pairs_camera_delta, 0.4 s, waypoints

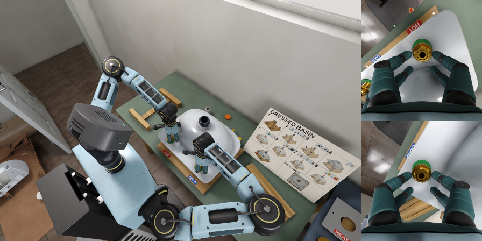R 107 217 889, 7 58 81, 18 -81 56, 37, tips 18 -27 131, 19 27 131, -19 26 131, -19 -27 131. L -41 89 997, 7 58 81, -14 -80 59, 38, tips 19 27 131, 19 -27 131, -19 -27 131, -19 26 131. Base. Camera 1013, -7 -58 -81

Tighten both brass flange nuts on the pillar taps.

R: position x=+0 y=-1 z=+1 rotation rx=-0.4 ry=-3.1 rz=-4.2 grip=-1 thumb thumb_x=+0 thumb_y=+0 thumb_z=+0 index index_x=+0 index_y=+0 index_z=+0 middle middle_x=+0 middle_y=+0 middle_z=+0 ring ring_x=+0 ring_y=+0 ring_z=+0 | L: position x=-1 y=-2 z=+2 rotation rx=-0.4 ry=-3.1 rz=-4.3 grip=-1 thumb thumb_x=+0 thumb_y=+1 thumb_z=+0 index index_x=+0 index_y=+0 index_z=+0 middle middle_x=+0 middle_y=+0 middle_z=+0 ring ring_x=+0 ring_y=+0 ring_z=+0 | base forward=+0 left=+0 turn_left=+0.0
